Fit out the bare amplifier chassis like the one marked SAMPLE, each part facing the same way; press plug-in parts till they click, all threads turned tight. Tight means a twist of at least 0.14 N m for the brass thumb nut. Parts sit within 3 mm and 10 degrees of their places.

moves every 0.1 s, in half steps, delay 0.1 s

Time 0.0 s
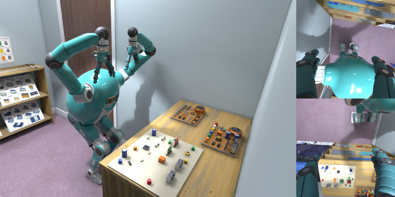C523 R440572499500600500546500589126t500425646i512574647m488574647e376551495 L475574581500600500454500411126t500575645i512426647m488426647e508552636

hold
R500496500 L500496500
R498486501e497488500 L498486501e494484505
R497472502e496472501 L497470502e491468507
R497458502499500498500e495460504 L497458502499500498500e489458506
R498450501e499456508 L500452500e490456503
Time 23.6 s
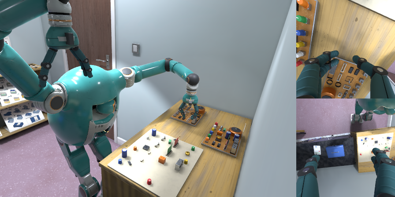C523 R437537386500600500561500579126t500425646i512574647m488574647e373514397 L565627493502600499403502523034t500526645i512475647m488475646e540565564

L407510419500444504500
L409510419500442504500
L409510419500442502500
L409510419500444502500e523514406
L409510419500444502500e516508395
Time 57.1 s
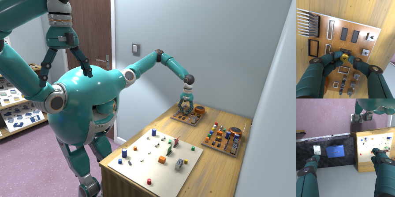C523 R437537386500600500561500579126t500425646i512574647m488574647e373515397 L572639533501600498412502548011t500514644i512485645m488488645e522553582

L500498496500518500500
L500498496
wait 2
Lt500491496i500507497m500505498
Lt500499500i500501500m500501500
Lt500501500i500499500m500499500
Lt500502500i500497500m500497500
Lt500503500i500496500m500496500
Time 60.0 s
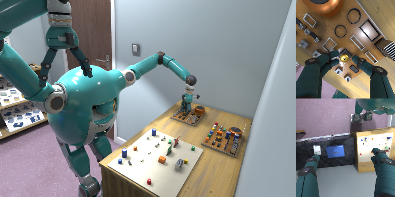C523 R437537386500600500561500579126t500425646i512574647m488574647e373515397 L573638532499600504524504403032t500525645i512476646m488476647e525557581

L502500502500388500500
L502500502500388500500
L502498502500388500500
L502498502500388500500
L502500502500388500500
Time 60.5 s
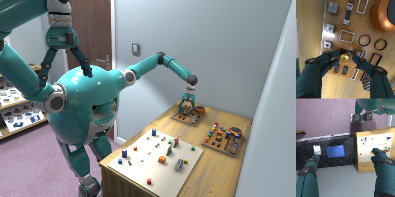C523 R437537386500600500561500579126t500425646i512574647m488574647e373515397 L573638532496600502596504473032t500525645i512476646m488476647e525556581

L500500502500388500500
L500500502500388500500
L498500502500388500500
L498500502500390500500e493496505
L498500502500390500500
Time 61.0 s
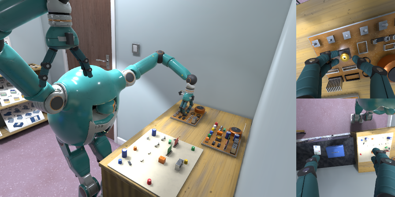C523 R437537386500600500561500579126t500425646i512574647m488574647e373515397 L573638532497600498571503570032t500525645i512476646m488476647e524554581

L498498500498388500500
L498500502500388502500
L498500500500388500500
L498500498500412500500
L498500500500458500500
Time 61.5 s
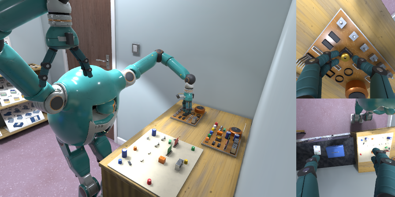C523 R437537386500600500561500579126t500425646i512574647m488574647e373515397 L573638533501600497475503597032t500525645i512476646m488476647e522552582

hold
hold
L500500502500486500500t500496500i500504500m500504500
L498500502500474500500t500492500i500508500m500507500
L498500500500480500500t500493498i500505499m500505499
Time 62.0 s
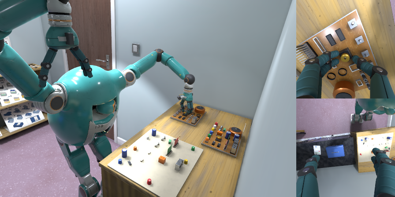C523 R437537386500600500561500579126t500425646i512574647m488574647e373515397 L572638533501600497454503589031t500525645i512476646m488477647e522552582

Lt500498500i500502500m500502500
Lt500496500i500505500m500505500
Lt500498501i500504500m500504500
Lt500497500i500504500m500504500
Lt500494498i500505498m500505498
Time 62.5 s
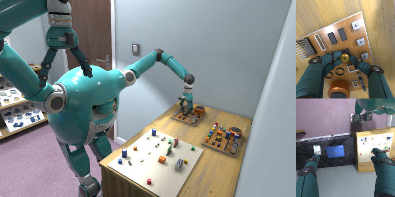C523 R437537386500600500561500579126t500425646i512574647m488574647e373515397 L572638533502600498446503584016t500517645i512484646m488484646e521551582

Lt500485494i500511496m500511496
Lt500478489i500517493m500516493
L500500500500506500500t500481491i500515494m500514494
L502500500500538500500m500515494
L502500500500572498500t500484493i500512496m500514495
L502500500502586496500m500513495
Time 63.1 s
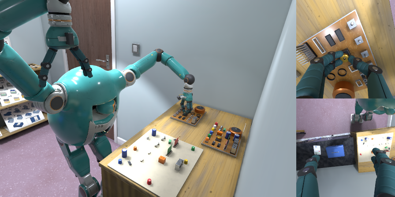C523 R437537386500600500561500579126t500425646i512574647m488574647e373515397 L572638533501600497464503593011t500514644i512487646m488486646e522552582

L502500500502588496500
L502500500502590498500t500485493i500511495
L502500500502590498500t500486494i500510496m500512496
L502500498502590498500
L502498498502590496500m500511496
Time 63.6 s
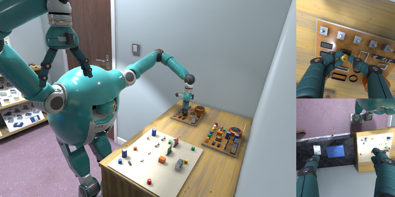C523 R437537386500600500561500579126t500425646i512574647m488574647e373515397 L573638533501600498545502589011t500514644i512487646m488486646e522552582

L502500498502590496500t500486494
L500500498502590496500i500509497
L500500498502590498500
L500500498502590498500
L500500498502590498500t500487495m500510496
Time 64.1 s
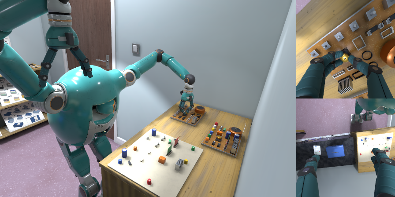C523 R437537386500600500561500579126t500425646i512574647m488574647e373515397 L573638532501600498597499526011t500515645i512487646m488486646e522553582

L500500498502590496500i500508497
L500500498500590496500
L498500498500590498500t500488495m500509497
L498500500502590498500
L498500500502590496500t500489495i500507497m500508497
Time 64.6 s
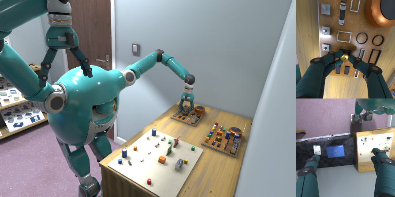C523 R437537386500600500561500579126t500425646i512574647m488574647e373515397 L573638532501600498583498445012t500515645i512486646m488486646e522553582

L498500500502590496500i500507498
L498500500502590498500
L498500500502590498500t500488495
L498500500500590498500
L498500500500590496500
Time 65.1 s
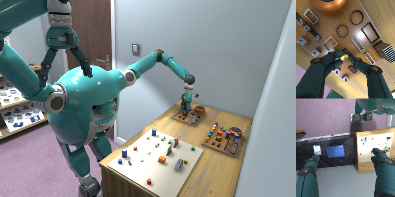C523 R437537386500600500561500579126t500425646i512574647m488574647e373515397 L573638532502600498513498401012t500515645i512486646m488486646e522553582

L498500500502590496500
L498500502502590496500
L498500502502590498500
L498500502502590498500
L500500502502590498500
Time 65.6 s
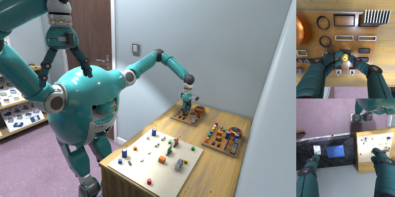C523 R437537386500600500561500579126t500425646i512574647m488574647e373515397 L572638532502600498435500424012t500515645i512486646m488486646e522552582

L500500502500590498500
L500500502500590498500
L500500502502590496500t500489495i500507497m500507497
L500500502502590496500
L500500502502590498500
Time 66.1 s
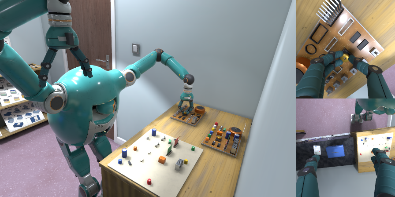C523 R437537386500600500561500579126t500425646i512574647m488574647e373515397 L572638532502600497400502499012t500515645i512486646m488486646e521552582

L502498502502590498500t500488495i500508497m500509497
L502498502502590496500t500487495i500509497m500510497
L502500502500570498500t500487494
L502500500500534500500
Lt500488495
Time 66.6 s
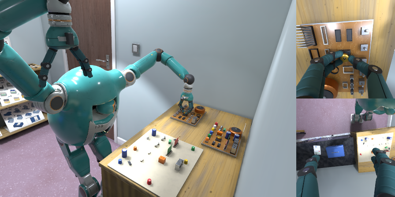C523 R437537386500600500561500579126t500425646i512574647m488574647e373515397 L572638533501600497425503566012t500515645i512486646m488486646e521551582

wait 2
Lt500492497i500506498m500506498
Lt500498499i500501499m500501499
Lt500501500i500499500m500499500
Lt500502500i500497500m500497500
Lt500503500i500496500m500496500
Lt500505500i500494500m500494500
Lt500508500i500493500m500493500
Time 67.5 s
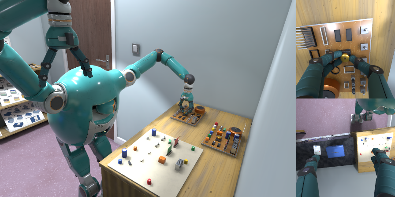C523 R437537386500600500561500579126t500425646i512574647m488574647e373515397 L572638533501600497425503567018t500518645i512483646m488483646e522552582

Lt500506500
hold
hold
L498500500500486498500
L498500500502444498500
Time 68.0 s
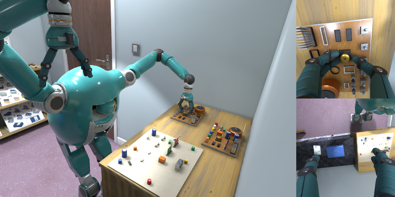C523 R437537386500600500561500579126t500425646i512574647m488574647e373515397 L572638533501600497425503566031t500525645i512477646m488477646e522552582

L498498498502406498500
L498500498502392500500
L500500498500390500500
L500500498500388500500
L500500498500388500500
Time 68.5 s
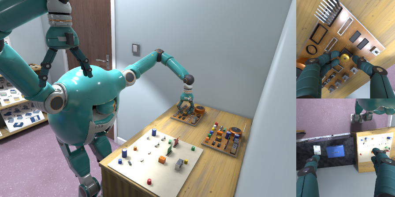C523 R437537386500600500561500579126t500425646i512574647m488574647e373515397 L572638532503600501402504483031t500525645i512476646m488477646e522552581

L502500496500388500500
L502500498500388500500
L502500498500388500500
L502500500500388500500
L502500500500388500500
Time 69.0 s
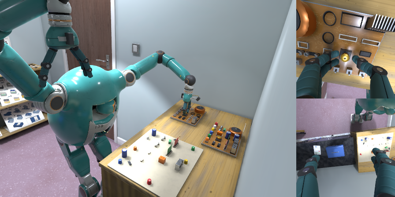C523 R437537386500600500561500579126t500425646i512574647m488574647e373515397 L572638532501600504456504410031t500525645i512476646m488477646e524555581

L502500500500388500500
L502500500500388500500
L502500500500388500500
L502500502500388500500
L502500502500388500500
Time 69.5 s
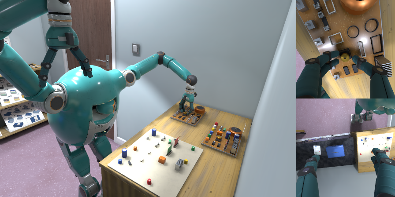C523 R437537386500600500561500579126t500425646i512574647m488574647e373515397 L573638532497600503565504424031t500525645i512476646m488477646e525556580

L502500502500388500500
L502500502500388500500
L502500502500388500500
L500500502500388500500e493496505
L498500502500388500500
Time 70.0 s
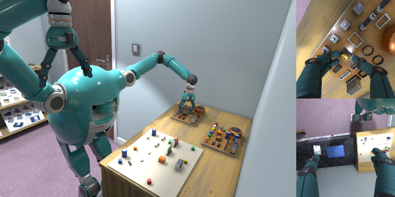C523 R437537386500600500561500579126t500425646i512574647m488574647e373515397 L573638532496600500598504519031t500525645i512476646m488477646e524555581

L500500502500388500500
L498500504500388500500
L498500500500388500500
L496500500500388500500
L498500502500388500500
